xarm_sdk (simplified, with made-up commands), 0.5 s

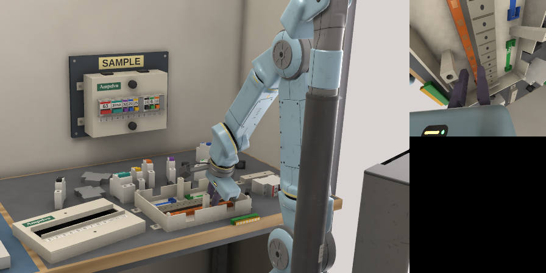R 397 -97 44, 36 -10 -93, 89 -25 38, 17. Base. Camera -511 980 621, 63 -72 -28, -75 -66 4
arm.set_servo_cartesian([397.4, -96.6, 44.4, 158.0, 0.0, 74.3])
arm.set_gripper_position(203)
base.move(0.0, 0.0, 0.0)

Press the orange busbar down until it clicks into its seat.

arm.set_servo_cartesian([424.7, -87.3, 103.9, 165.5, -0.1, 74.2])
arm.set_gripper_position(571)
base.move(0.0, 0.1, 0.0)
